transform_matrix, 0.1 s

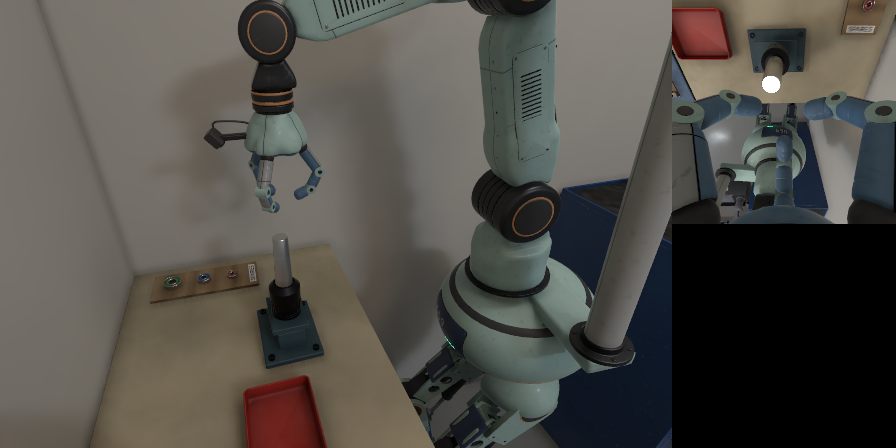R 408 18 291, -1 0 -100, -38 -93 1, 44, tips 0 -32 135, 25 15 132, -25 15 132. Base. Camera 395 576 570, -12 -85 -51, -99 14 0
matrix: 0.926 -0.377 -0.006 0.408 -0.377 -0.926 -0.004 0.018 -0.004 0.006 -1.000 0.291; gripper: 0.044; thumb: 0.000 -0.032 0.135; index: 0.025 0.015 0.132; middle: -0.025 0.015 0.132
base: 0.000 0.000 0.000

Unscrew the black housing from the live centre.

matrix: 0.660 -0.751 0.001 0.416 -0.751 -0.660 -0.004 0.030 0.004 0.002 -1.000 0.275; gripper: 0.043; thumb: 0.000 -0.031 0.132; index: 0.027 0.016 0.133; middle: -0.027 0.016 0.132
